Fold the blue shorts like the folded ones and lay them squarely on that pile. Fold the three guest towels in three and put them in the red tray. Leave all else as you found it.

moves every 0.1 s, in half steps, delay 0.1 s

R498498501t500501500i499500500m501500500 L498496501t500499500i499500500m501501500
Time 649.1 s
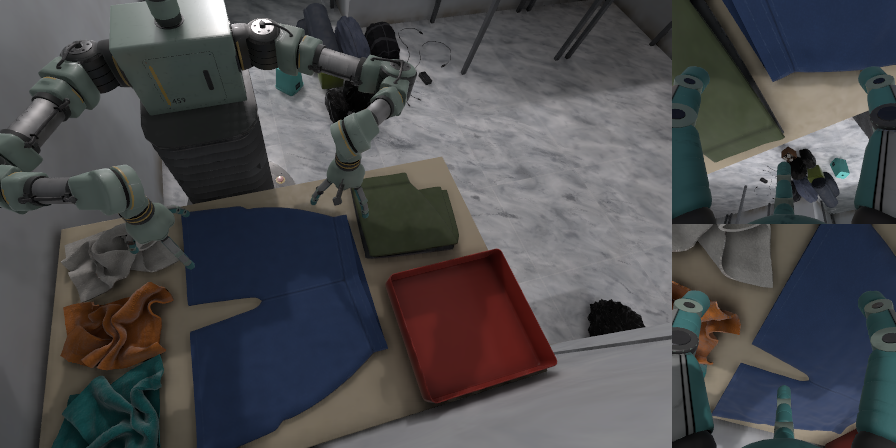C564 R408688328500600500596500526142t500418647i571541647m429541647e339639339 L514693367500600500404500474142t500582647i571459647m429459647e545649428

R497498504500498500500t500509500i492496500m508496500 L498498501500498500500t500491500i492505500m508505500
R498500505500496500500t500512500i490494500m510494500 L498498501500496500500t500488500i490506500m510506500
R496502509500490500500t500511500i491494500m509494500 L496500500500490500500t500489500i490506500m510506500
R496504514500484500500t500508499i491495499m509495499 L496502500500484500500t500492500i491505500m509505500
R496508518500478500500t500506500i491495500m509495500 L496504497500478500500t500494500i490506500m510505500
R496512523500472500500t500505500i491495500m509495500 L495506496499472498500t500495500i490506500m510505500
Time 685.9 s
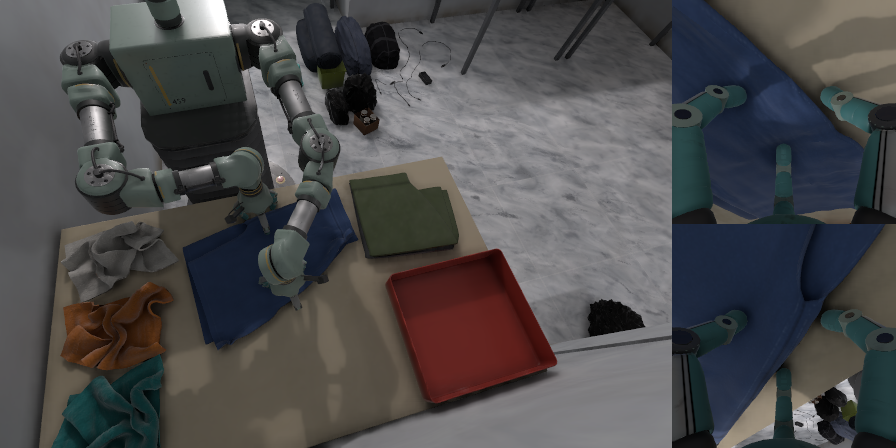C564 R455720362502600495459505591080t500452647i541524646m459524646e387651344 L478719310498600505544506410080t500548646i542476646m459476646e496658375

Ri500500501 Li499500501m498500501
Rm499500501 Lt500501500
hold
Rt500505500i496497501m504498501 L497506504t500495500i496503500m504503500
R499504498i496497500 Lt500495500
R500504496t500505500 L497506506i496503500
R501504493t500505500i496497500 L497504506t500495500i495502500m504502500
R501504493t500505500i496498500m504497500 L498504508t500495500m504502500
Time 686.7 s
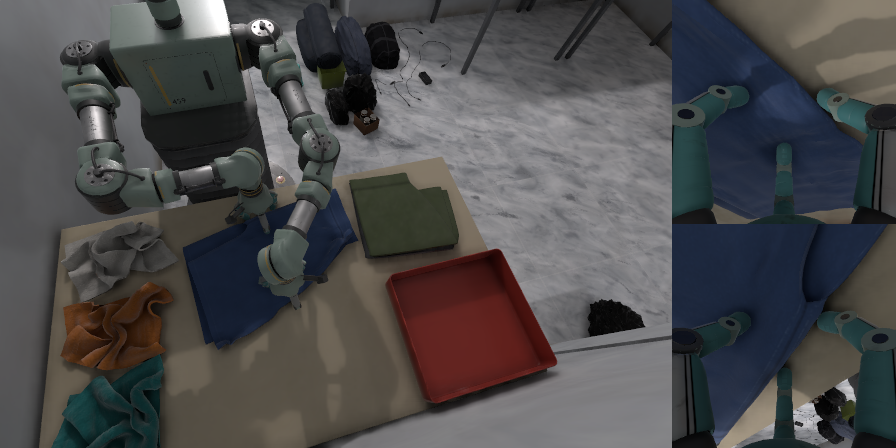C564 R455720361502600495459505591074t500456647i538522647m459525647e387651344 L478719310498600506544506410075t500544646i540478647m460478646e496658375

R501504493t500505500i496498500 L497506506t500495500i495502500
R501504493t500505500i496498500m499499500 L497506506t500495500i495502500m504502500
R501504493499500503500t500505500i496497500 L497506506t500495500i495502500m504502500
R501504493t500505500i496497500 L498506508t500495500i495502500m504501501
R502504492t500505500i496497500 Lt500495500i495502500m504501501
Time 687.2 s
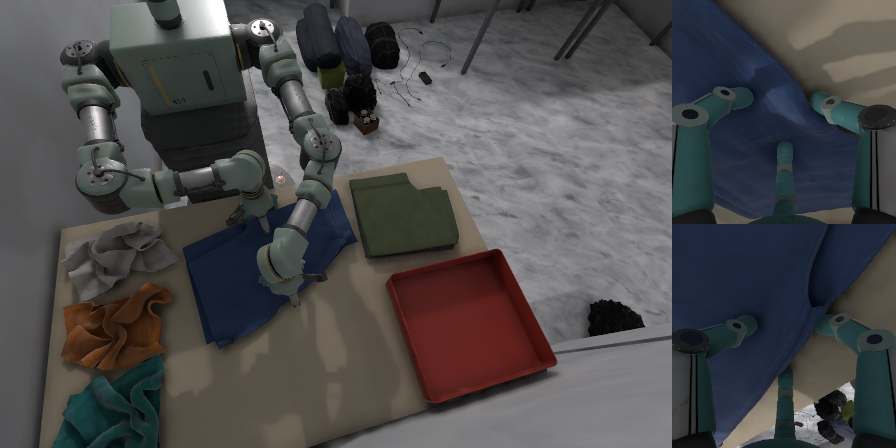C564 R455720360501600495458505591066t500463647i533519647m461525646e388651344 L477719311498600506544506410065t500536647i537480647m463480646e497658375

Rt500505500i496497500 L497506506t500495500i495502500m505501500
R502504495500502500500t500505500i496497500 L497506506t500495500i495502500m505501500
R502504495t500505500i496498500 L498508508t500495500i495502500m505501500
R501504493t500505500i495498500 Lt500495500i495502500m505501500
R501504493501500502500t500505500i495498500 L498506508t500495500i495502500
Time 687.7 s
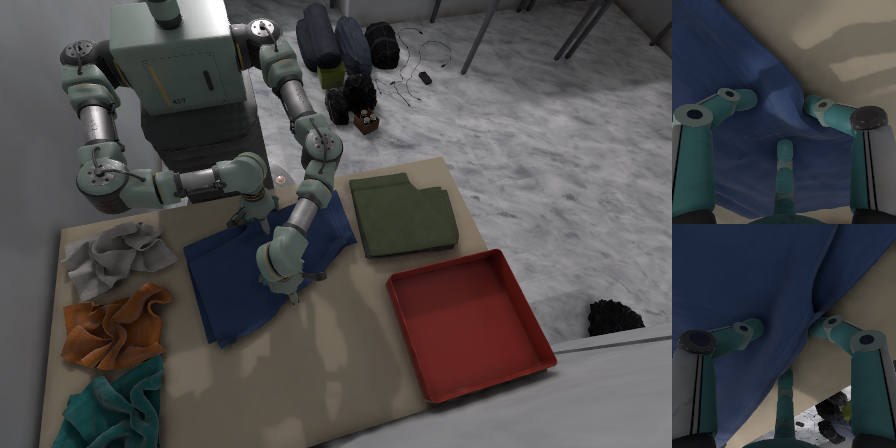C564 R456720358502600495459505591058t500470647i528516647m460525646e388651344 L477719311498600506544506410055t500529647i534482647m465482646e498658376

R502504495t500505500i495497500 Lt500495500i495501500m505501500
R502504495t500505500i495497500 L497506506t500495500i494501500
R500504496t500504500i495497499 L497506506t500495500i494501500m500499500
R500506496t500504500i495496499 L498506508t500495500
R500504496t500504500i495496499 L498506508t500495500i495502500
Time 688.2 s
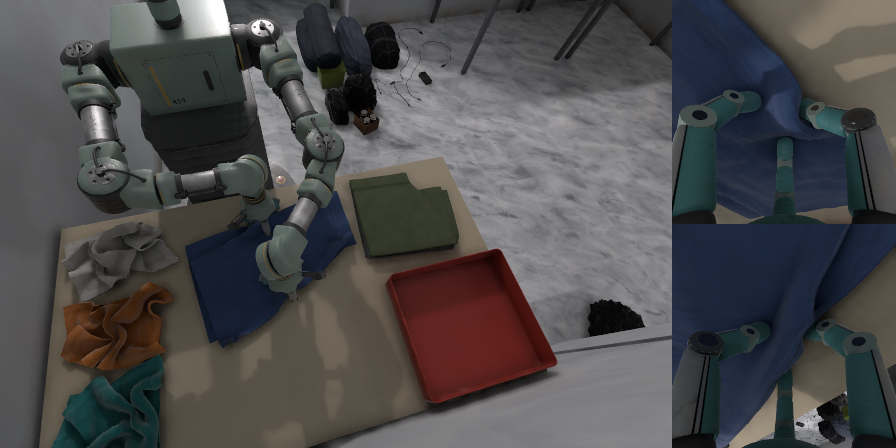C564 R457720357501600495459505591049t500476646i522514647m459525646e388651344 L476719312498600506544506410046t500522647i530484647m468483646e499659376

R502504495t500504500i496497500 Lt500495500i495502500
R502504495503500501500i496497500 L495506507t500495500i495502500
R500504496t500503501i496497500 L495506507502500499500t500495500i495502500
Rt500503501i495496500 Lt500494500i495501500
R497506499501500502500t500503501i495496500 Lt500494500i495501500
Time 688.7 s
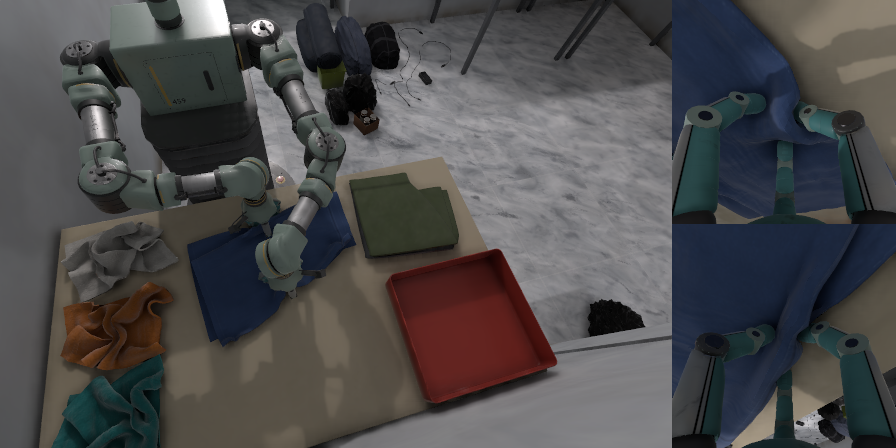C564 R458720355501600496459504591042t500482646i518511647m459524646e389651344 L476719313499600506544506411039t500515647i526487647m467483646e500659376

R498506501t500504500i495496499 Lt500494500i495501500m500498501
Rt500499500i495496499 Lt500494500i495501500
R496504502i495496499 Lt500494499i495502500
Ri495496499 Lt500493499i495502500
R496504502i495496500 Lt500493499i495502500
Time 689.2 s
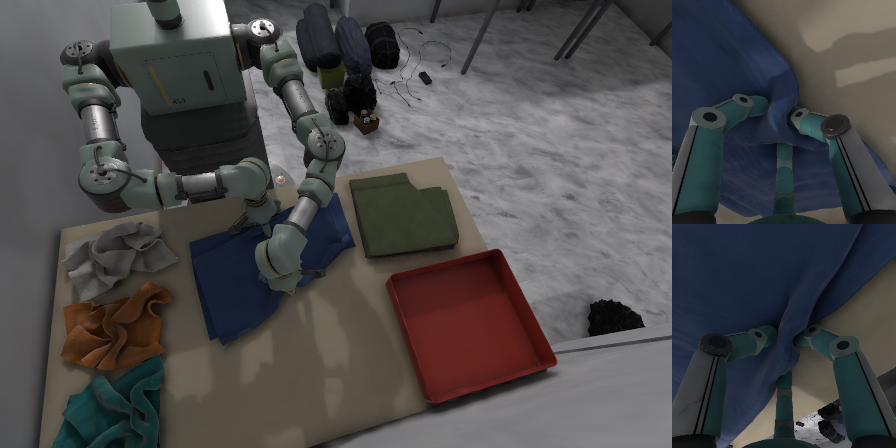C564 R458720355501600496459504591037t500483646i512508647m459524646e389650345 L476719313499600506544506411031t500507647i523488647m467482646e499659376

Rt500498501i495496499 Li499500500
Ri495496499 Lt500493496i490505496m510505498
Ri494496499 Lt500484489i477513488m523513492
Lt500476482i467519478m534519483
Ri494496499 Li469519478m529517484
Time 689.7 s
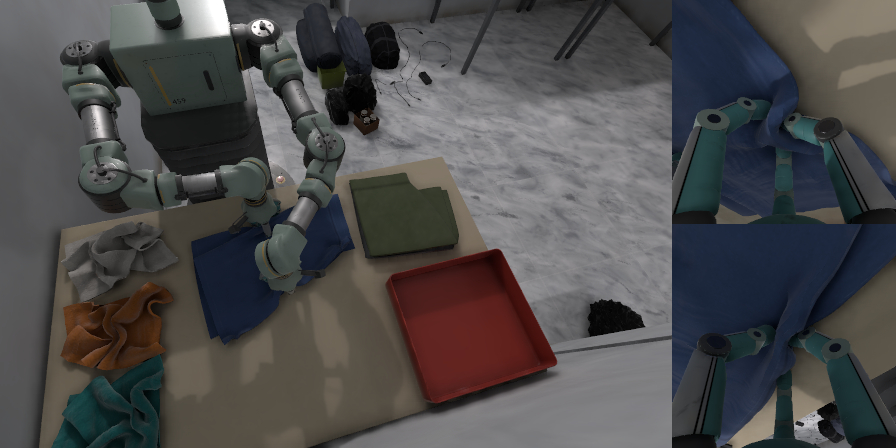C564 R458720355501600496459504591034t500482646i508505648m459524646e389650344 L476720313499600507544506411016t500498643i517489645m478488643e499659376

Ri494496499 Lt500481486m519511489
Rt500500501i497497498m502498500
Rt500511495i485490489m516490497
Rt500520489i474484477m529483491 Lt500481486m518510490
Rt500526485i469481470m535480486
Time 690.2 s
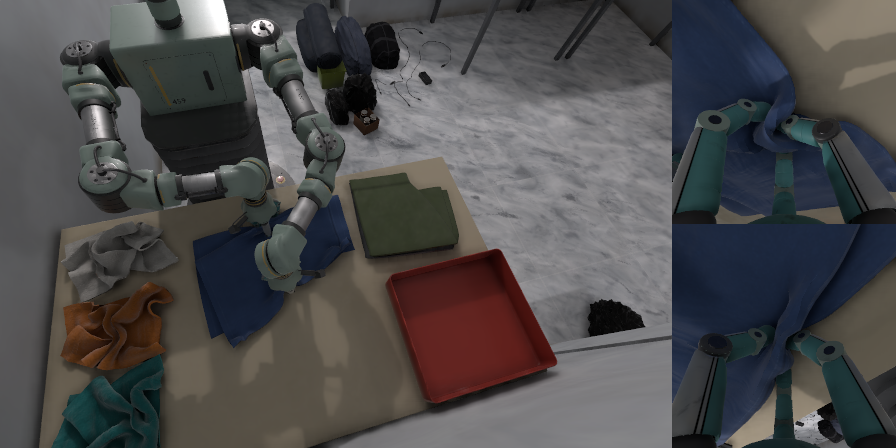C564 R458720355500600496459504591023t500485645i502503646m466520646e389650344 L476720313499600507544506411013t500496643i516488645m484491641e499659376

Ri472481473
Rt500522488i477480477m516491493 Li470520479
Rt500522488
Ri477479476m517491492
Rt500523487i477479475m518490491
Rt500524486i477479474m519490490
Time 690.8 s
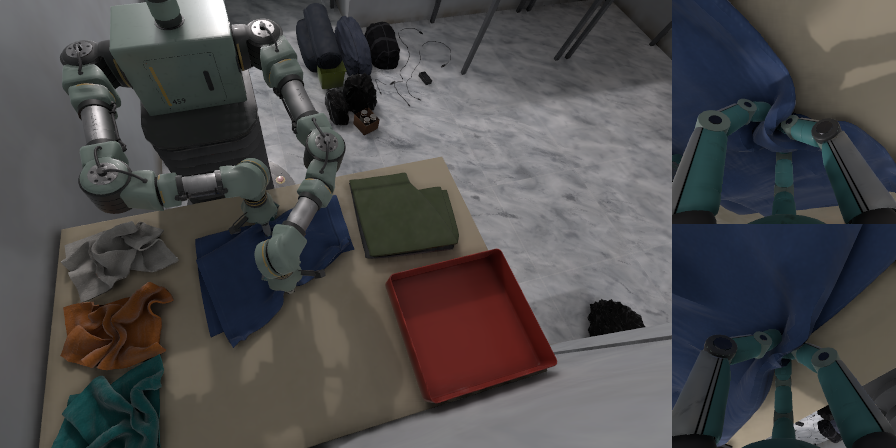C564 R458720355501600496459503591012t500489644i493504643m479511642e389651344 L476720313499600507544506410013t500496643i516488645m484491641e499659376

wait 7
R496500502 L499500503
R496494502 L499494503
R497484504 L499484503497500499500
R497474504t500524485 L498474501
R497460504m520489489 L496460502
R497452504503500501500 L496450502497500499500t500480485i470520478
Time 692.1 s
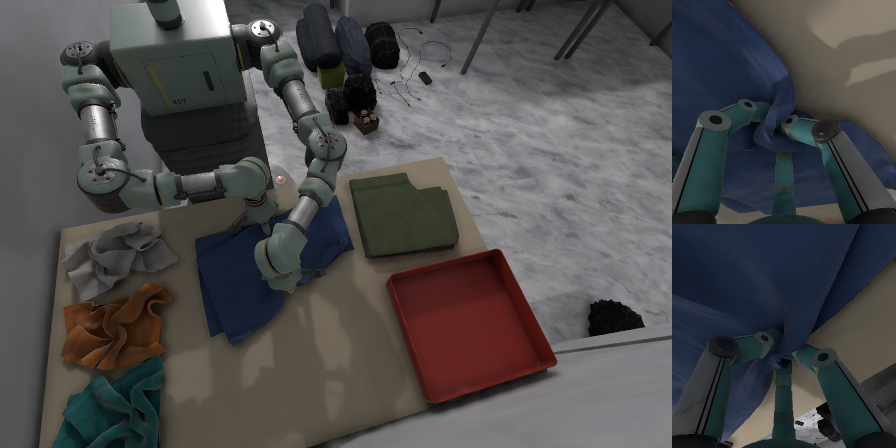C564 R458718355500600497459503591012t500490645i493505644m479511643e389649344 L476718313499600506544506410012t500496643i516488645m484491641e500658377

R497446504 L497444504
R498444501 L499444503497500499500
R498444501502502499500 L499444503497502499500
R496444502 L499444503496502500500
R497442504 L498442501
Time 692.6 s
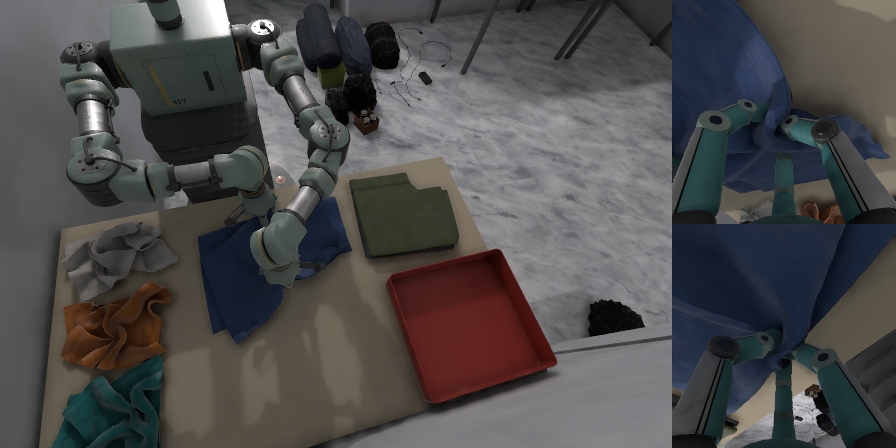C564 R458707355500600498459502591012t500490645i493505644m479511643e388642345 L476707313499600504544504410013t500496643i516488645m484491642e502651377

R497442504503500501500 L498442501497500499500
R497444504 L498442501497500499500
R496444502 L497444504497500499500
R496444502 L496444502m519511489
R496446502 L498446501497500499500
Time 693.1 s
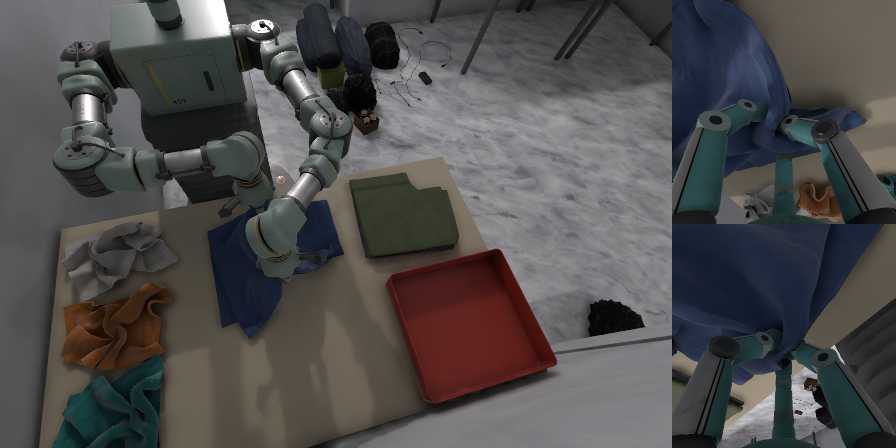C564 R457695355500600499459501591012t500490645i493505644m479511643e388633345 L476695313499600502543502410013t500496643i516488645m484491642e503643378

R497452504503500501500 L498452501497500499500
R497460504 L498460501
R497472504 L497472504497500499500
R496482502 L496480502
R496490502
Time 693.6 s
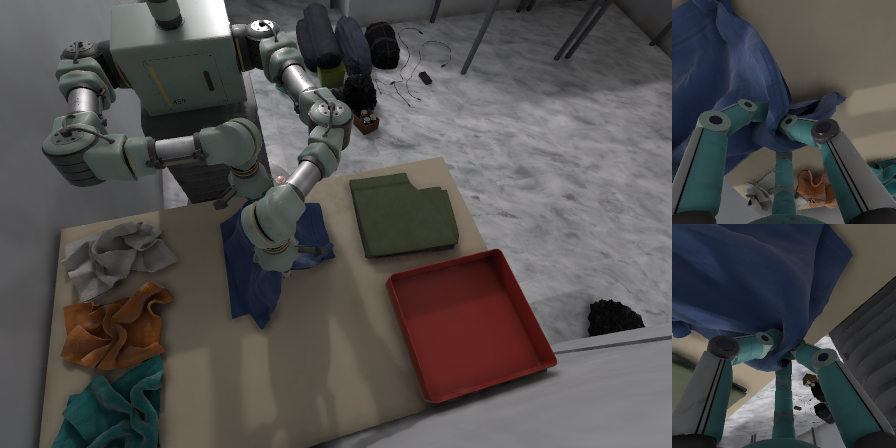C564 R457686355500600500459499591012t500490645i493505644m479511643e388627347 L477686313500600500543500410013t500496643i516488645m484491642e502637378

hold
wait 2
R497496504
R497494504 L497494504
R497490504 L497490504
R496484502 L499482503
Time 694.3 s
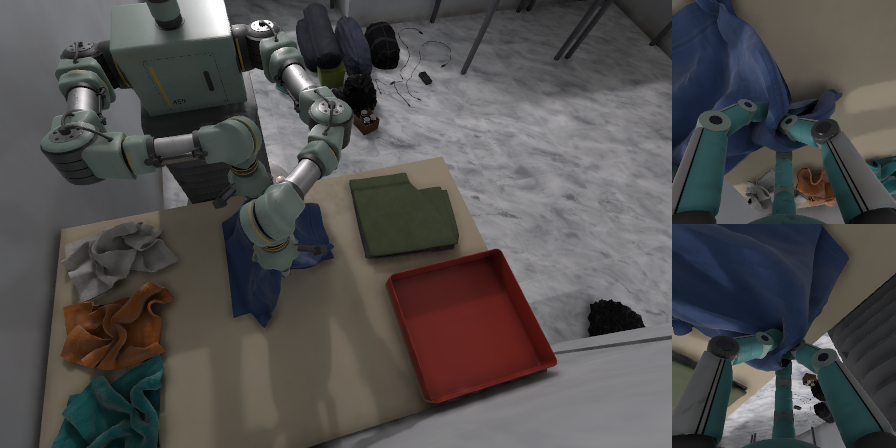C564 R457684355499600501459499591012t500490645i493505644m479511643e388626347 L476685313500600500543500410013t500496643i516488645m484491642e502636378

R496476502 L498474501
R496466502 L496464502
R496456502 L496454502500502500500
R497448504 L497448504
R497446504 L497446504
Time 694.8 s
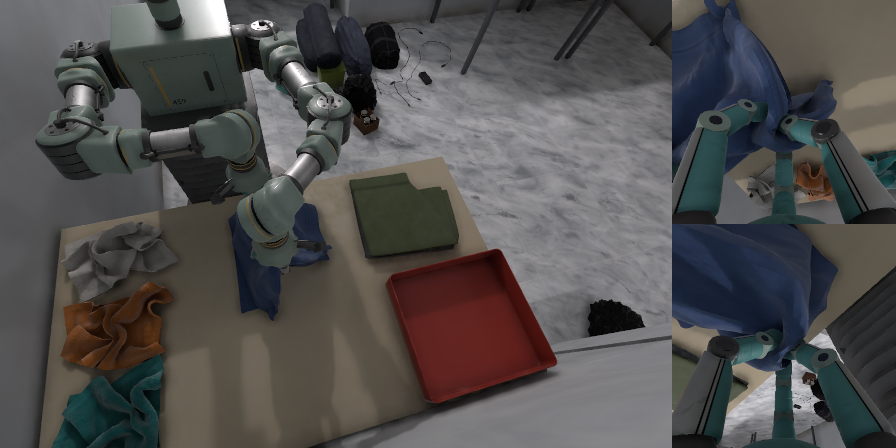C564 R457679355499600501459499591012t500490645i493505644m479511643e388623348 L476679313500600500543500410013t500496643i516488645m484491642e501632378

R497446504499500498500 L497446504
R496448505 L497448504
R496448505 L495450503
R495450503 L496450505
R496450505500496500500 L496450505501498497500
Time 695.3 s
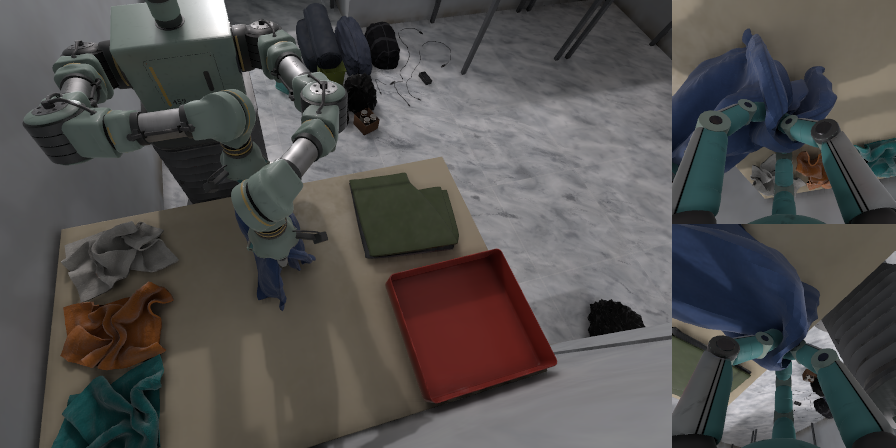C564 R457668356500600500459500591012t500490645i493505644m479511643e387615351 L476668313499600500543500410013t500496643i516488645m484491642e498624379

R494452506500492500500 L497450506499494498500
R490452507500488500500 L497450511500488500500
R483450507500484500500 L498450517500482500500
R473450510500480500500 L499450523500478500500
R467450511500476500500 L500450530500476500500
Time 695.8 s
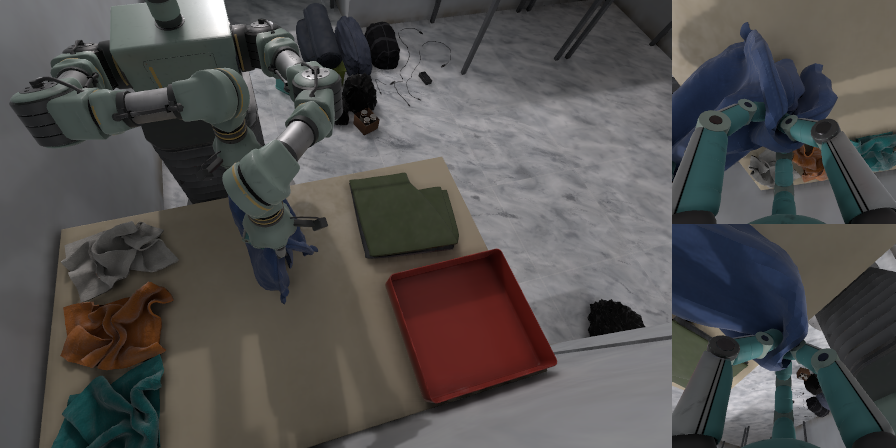C564 R456658356500600500453500588012t500490645i493505643m479511643e386608354 L476657315500600500548500412013t500496643i516488645m484491642e496617380

R464454513500476500500 L500452534500476500500e512480514
R461456512500476500500 L500456538500476500500e518488513
R460464510500476500500 L500464538500476500500e522490515
R460472510500474500500e468490495 L499472539500476500500
R462478509500472500500 L500480541500472500500
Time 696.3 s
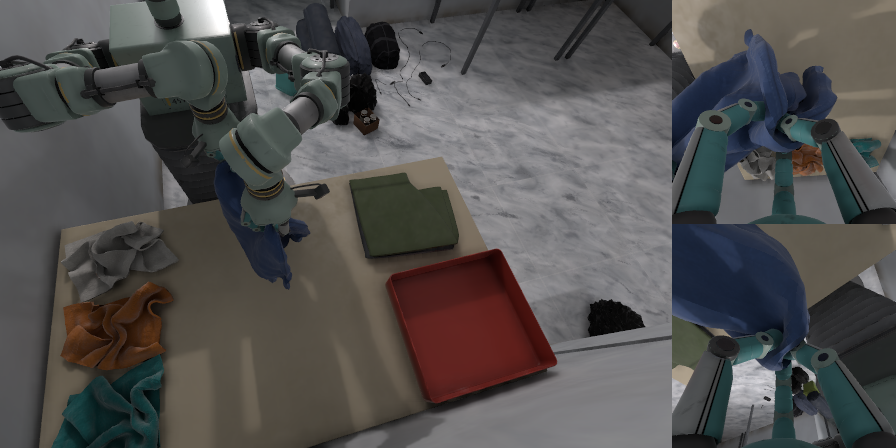C564 R449648359500600500438500578012t500490645i493505643m479511643e379601355 L477648322500600500563500423012t500496643i516488645m484491642e500613384

R461484508500470500500 L496484543500470500500
R460486506500468500500 L498486547500466500500
R460488506500466500500 L497488549500466500500i469520478e529498520
R460490506500464500500 L496490552500466500500e530498522
R460490506500464500500 L496490555502466499500e529498523
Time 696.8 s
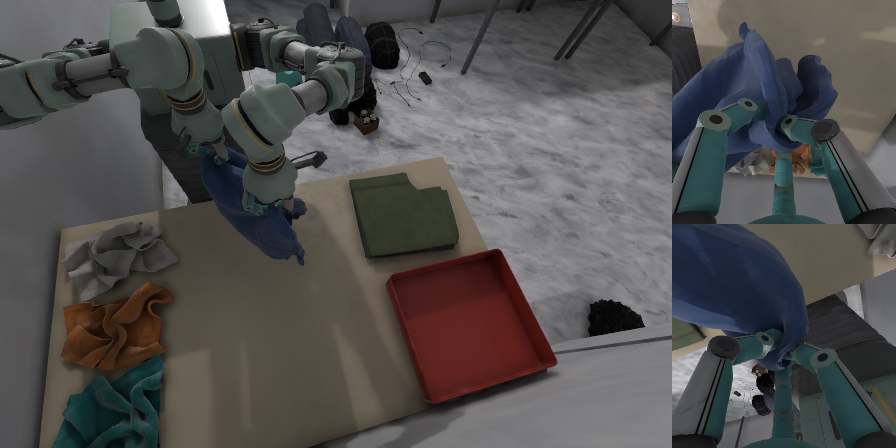C564 R440645360500600500421500562012t500490645i493504643m479511643e372599354 L477645331500600500580500440013t500496643i516489645m484491642e507612389

R462492505501466502500 L491492555502464499500t500480485e525492525
R462492502501466502500 L491492555500464500500
R464496501500466500500 L488494554500464500500
R468496499500466500500t500524485 L488496552500466500500t500480485i468519477
R470498500500468500500 L486496549500468500500m519512488e518502515
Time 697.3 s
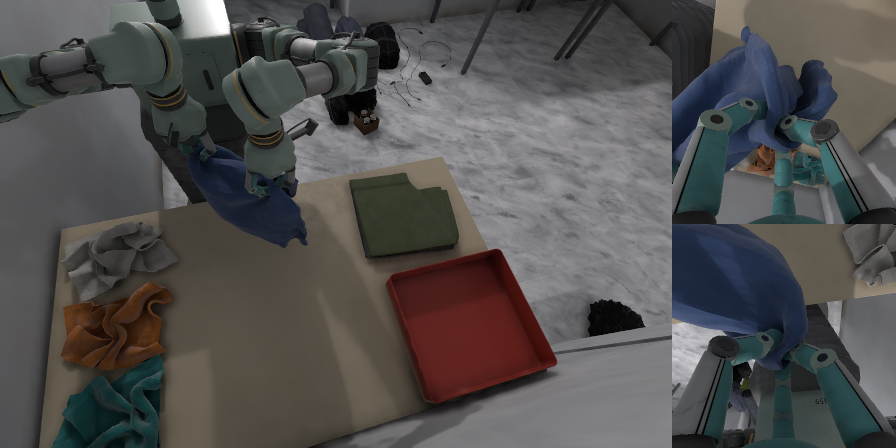C564 R432644360500600500407500538013t500490645i492504643m479511643e364598353 L476644343500600500593500464013t500495643i517490646m484490642e514611395

R472496499500468500500 L486498549500468500500e515500515
R472498499500468500500 L484496550500468500500
R474496498500468500500 L482498551502468499500
R475498500500470500500 L481496549502470499500e512502509
R477496499500470500500t500524485 L480498547500470500500e510500510
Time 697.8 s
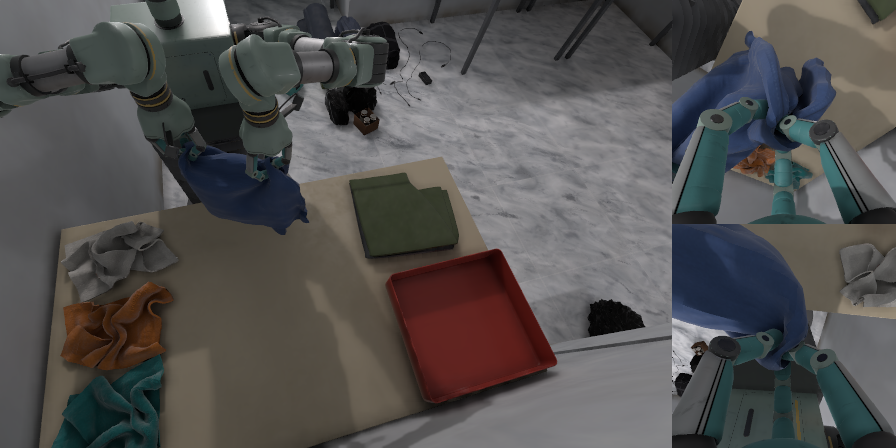C564 R427644360500600500401500514013t500490645i492504643m479511643e358598353 L473644354500600499599500488013t500495643i517490646m485490642e519612399

R477496499500470500500 L480496547500470500500e510500510
R478498498500470500500 L478498548501470502500e507500510
R481498499500472500500 L480496543501472502500e506498506
R484498500500476500500 L482496537500476500500
R488496500500482500500 L486496528500482500500i467518477
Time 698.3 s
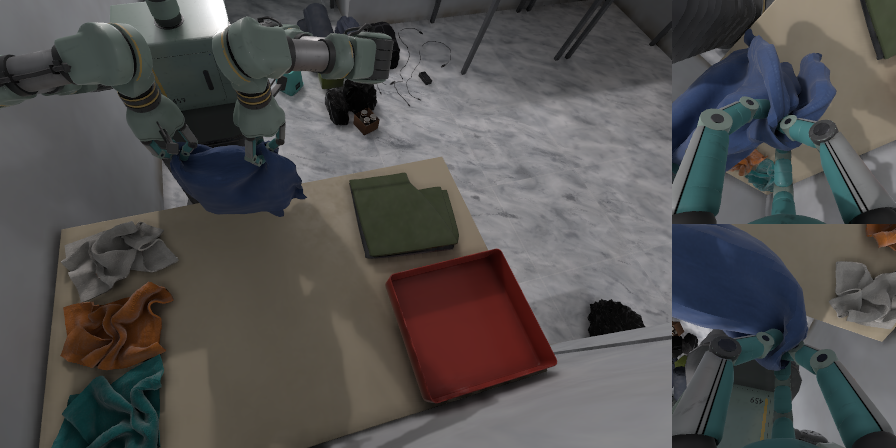C564 R422644359500600500400500490013t500490645i492504643m478510643e353598353 L469644364500600500599500511013t500495643i517491646m485490642e521612401

R491498500500488500500t500525484 L488498520502488499500
R494496501500492500500 L493498513502492499500
Lm520512488
hold
hold
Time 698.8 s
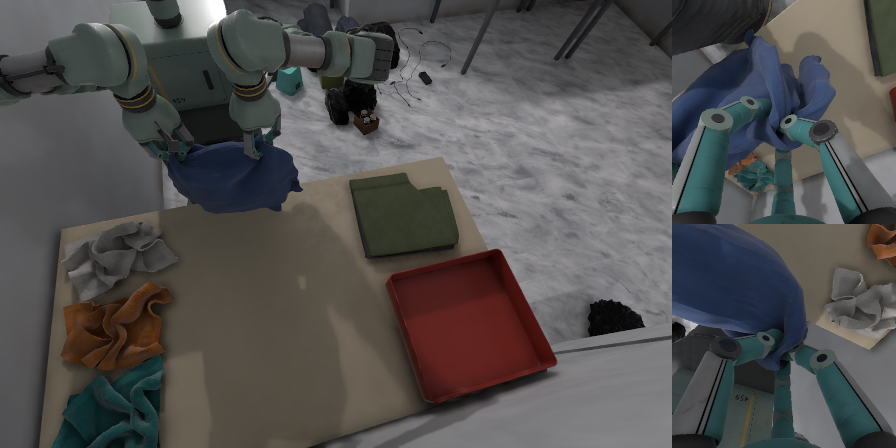C564 R421644359501600500402501480013t500491645i491504643m478510643e352597353 L467644367500600500598500521013t500495643i518491646m485490642e521612401

hold
R498498501
Rm522490489
hold
hold
Ri479479475
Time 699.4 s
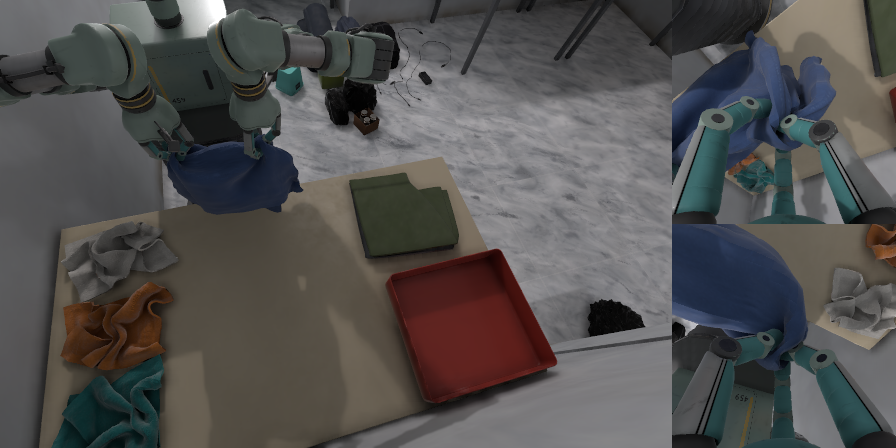C564 R421644358501600500402501480013t500491646i491504643m478510643e352597353 L467644368500600500598500521013t500495643i518491646m485490642e521612401

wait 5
R496500502 L496500502
R498506501 L496506502
R499516498 L498514501
R500524496498498501500 L500524500498498501500
R501532493 L500532496
R501538490501498502500 L501540493500496500500
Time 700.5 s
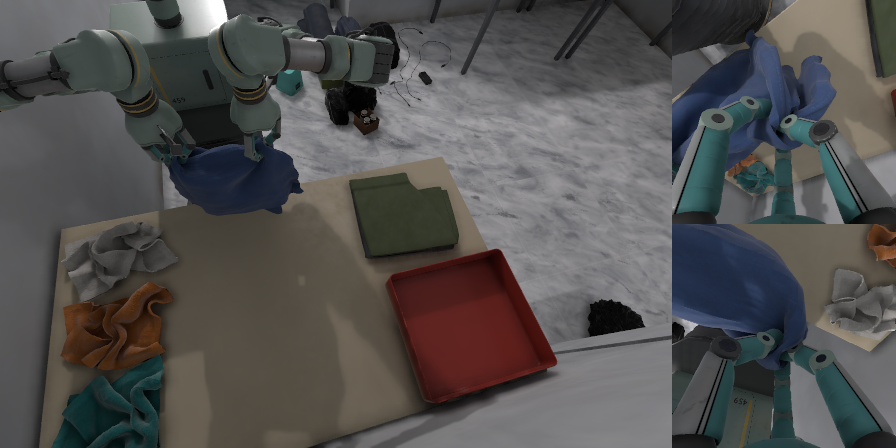C564 R421646358500600500402500480013t500491646i491504643m478510643e352599352 L467646367500600500598500521013t500495643i518491646m485490642e522614401

R501542486501498502500 L501542490
R502542483500496500500 L502542487500496500500
R503540480 L502540487
R505538479500496500500 L504536486
R504534475 L504532482500498500500i466518476
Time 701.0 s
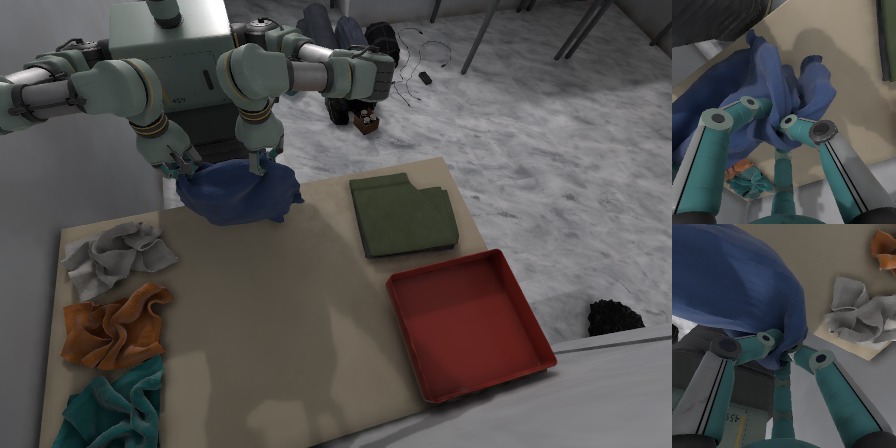C564 R422656354500600500402500478013t500491646i491504643m478510643e353605348 L467656365500600500597500524013t500495643i518492646m485490642e523622398

R505530472 L505530477
R507526467500498500500 L505528472500496500500
R508526464 L508526468m520513487
R508524461 L509524466
R509522459497498499500 L509522463
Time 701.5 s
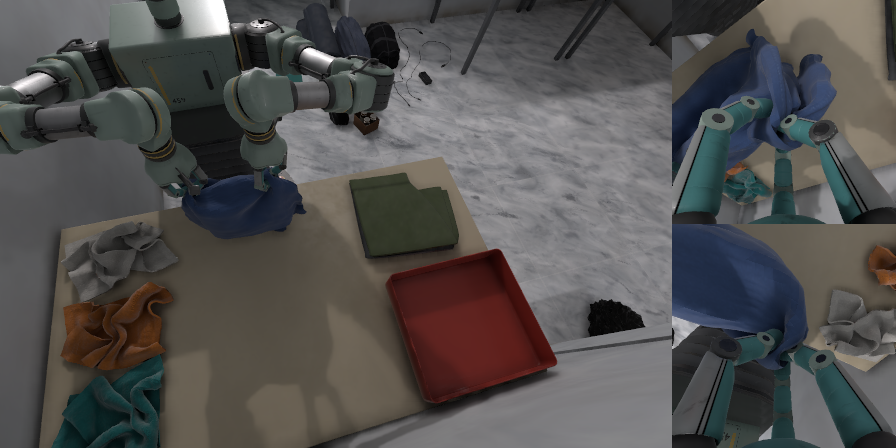C564 R424663347499600500403499476013t500491646i491504643m478510643e354609346 L469663359499600500597500526013t500495643i518492646m485490642e524627397

R511522458 L510520460499498498500
R510522456500496500500 L511520458
R509522459 L510524460
R509524459500498500500 L510524460498498501500
R508526461 L509526463500498500500
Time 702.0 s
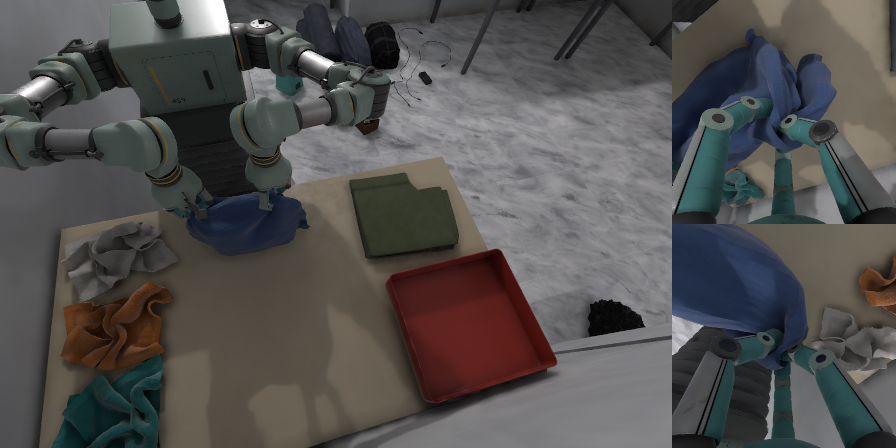C564 R427669337499600500403499474013t500491646i491504643m478510643e357613344 L471669349500600500596500527013t500495643i518492646m485490642e522629394

R508528464500500500500 L509526466
R509528466503500501500 L508528468503500501500
R507530467 L507530467503500501500
R507530467503500501500 L509532466503500501500
R507532467503500501500 L510532467503500501500
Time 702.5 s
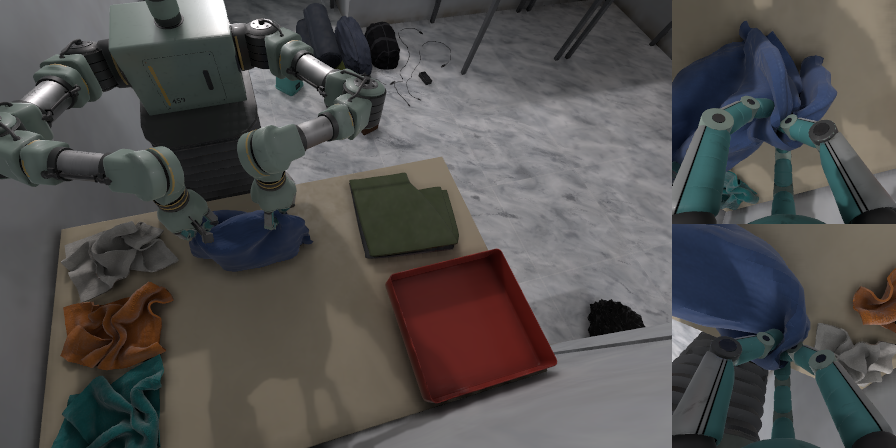C564 R429676329499600502403499474013t500491646i491504643m478511643e361618343 L474676341499600502596501528013t500495643i518492646m485490642e520633391

R507534467504500500500 L510532467503500501500
R508534468 L508532468504500500500
R506536469504500503500 L508534468504500500500
R506534469504500503500 L508536468
R506534469 L508536468503500501500
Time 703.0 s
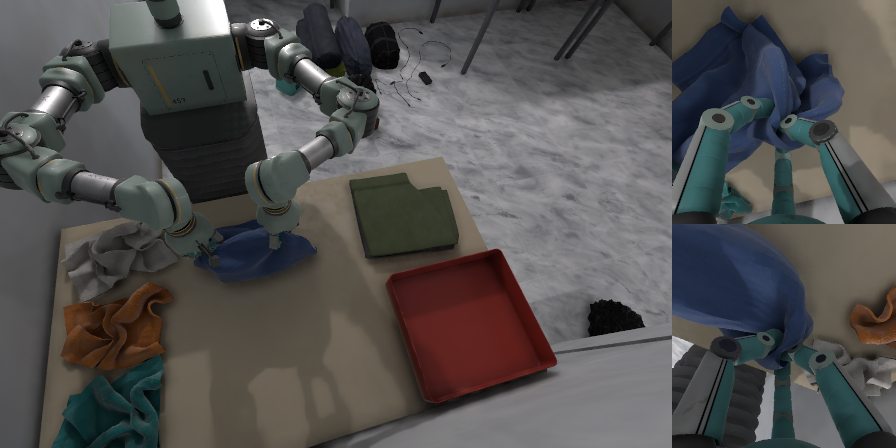C564 R431684321498600505403500474013t500491646i491504643m478510643e365623342 L476684333498600505596500528013t500495643i518492646m485490642e516637388

R506536469503500501500 L509536470503500501500
R507536471503498501500 L507536471503500501500
R505536472 L506534474503500501500
R505536472502500499500 L506534474
R506536474 L506536474
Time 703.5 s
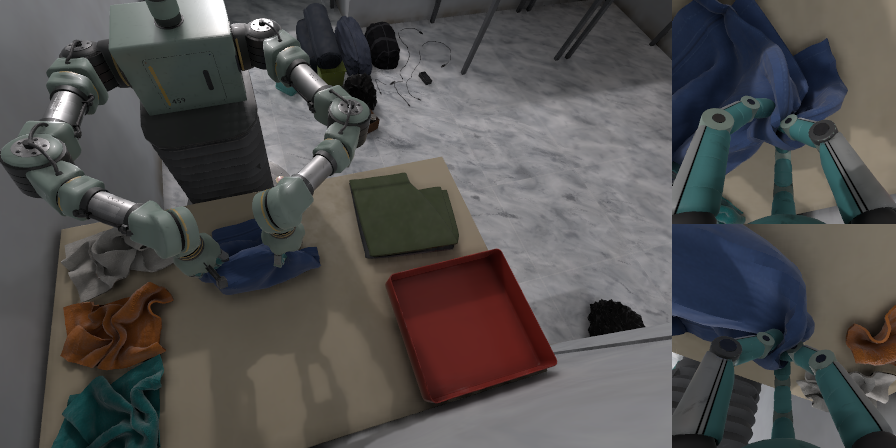C564 R433693314497600508404499473013t500491646i491504643m478510643e371629341 L478693326497600508596501528013t500495643i518492646m485490642e512641384

R506538474 L506538474
R504538475 L506538474
R504538475 L505538477
R503538476 L505538477
R504540477 L505538477
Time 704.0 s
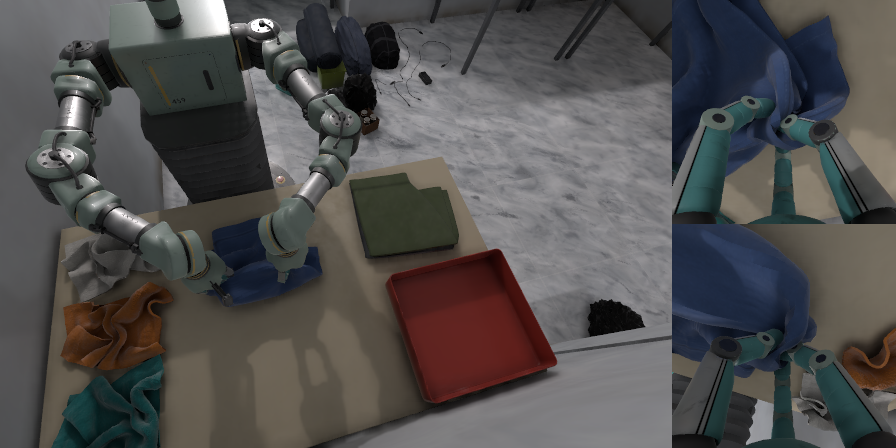C564 R435702307498600509403500474013t500491646i491504643m478510643e377636341 L479702320497600508596501528013t500495643i518492646m485490642e508646380

R505538479 L506538478
R504534482 L506532481
R502526487 L504526486
R500518491 L501518490
R500510496 L500510496
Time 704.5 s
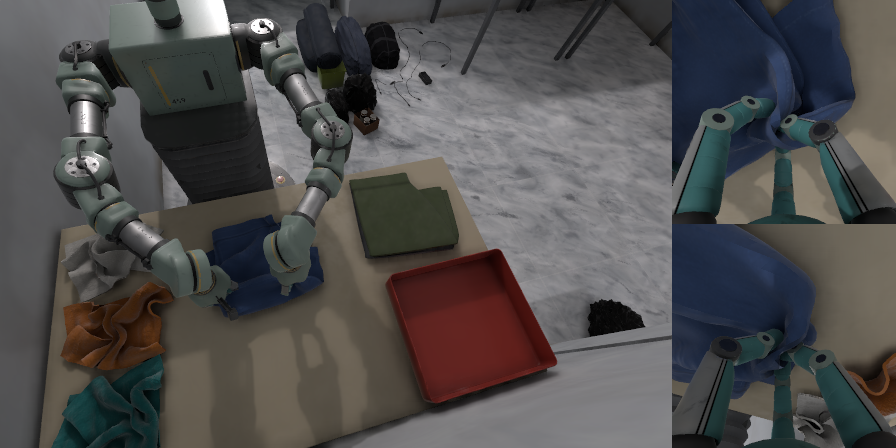C564 R436711302498600509403500474013t500491646i491504643m478511643e383643342 L481710314497600508596501528013t500495643i518492646m485490642e503651378

hold
L498500501
hold
hold
R496498505
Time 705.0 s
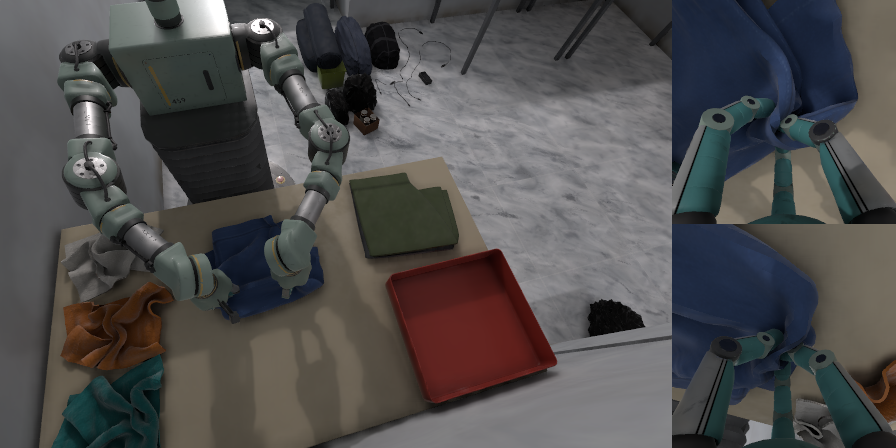C564 R436712301498600508403500474013t500491646i491504643m478511643e385644343 L481712313497600508596501528013t500495643i518492646m485490642e502652377

hold
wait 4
R497498506
hold
hold
hold
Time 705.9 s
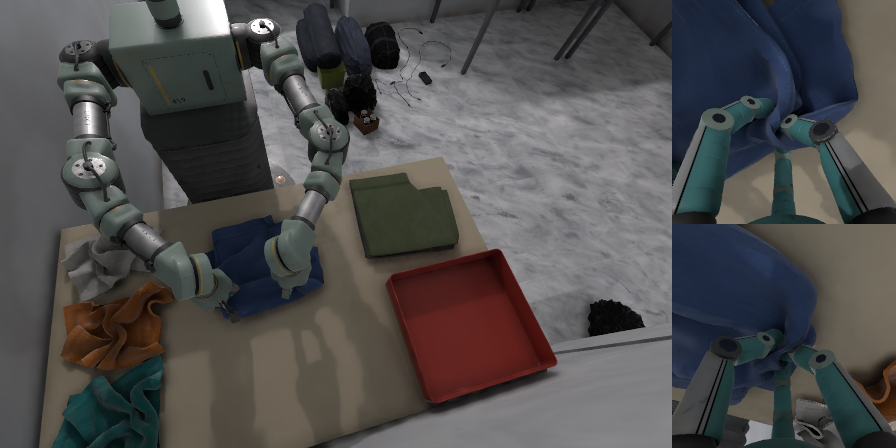C564 R436712301498600508403500474013t500491646i491504643m478511643e384644343 L481712313497600508596501528013t500495643i518492646m485490642e502652377

Rt500524485i480480476m522490489 Lt500482486i467517477m519512488
Rt500511492i495488489m513495494 Lt500497495i478510487m510507495
Rt500483501i525505504m495505502 Lt500527504i503496498m490495503
Rt500468502i543516505m482512504 Lt500553505i522485501m476487505
Rt500468501i551521504m478514504 Lt500548504i525481501m473483505
Rt500471499i540520501m482511502 Lt500531499i524484501m479487502
Rt500487499i519510499m492505500 Lt500512498i511493500m491494500
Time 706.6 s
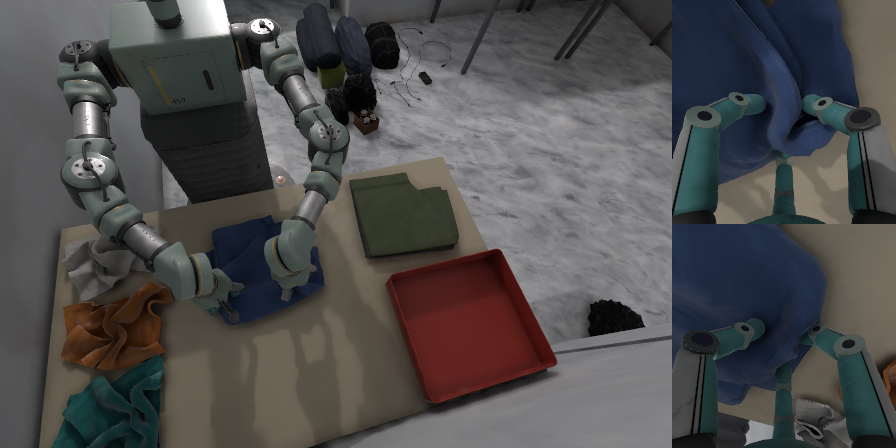C564 R436712301498600508403500474052t500464647i523514647m466519646e384644343 L481712313497600508596501528059t500537649i532482647m467481647e502652377

Ri508505500 Lt500504499i503498500
Ri503502500 L497498504t500501500
Rt500501500i503502500
hold
Ri502501500
hold
Ri501500500
hold
Ri500500501
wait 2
R490496503 L505496504
R485494501i500501500 L510494506499500498500
